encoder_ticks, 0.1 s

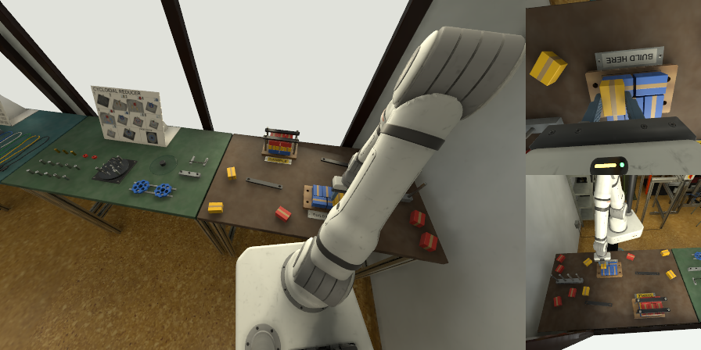R joints 37 25 135 0 20 -22, 350 -220 76, 0 0 -100, 27 96 0, 39. Torso joints 568. Base. Camera -2 143 742, 61 -5 -79, -9 -100 0
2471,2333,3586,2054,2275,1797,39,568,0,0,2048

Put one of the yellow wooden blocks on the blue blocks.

2471,2337,3585,2053,2272,1797,54,568,0,0,2048
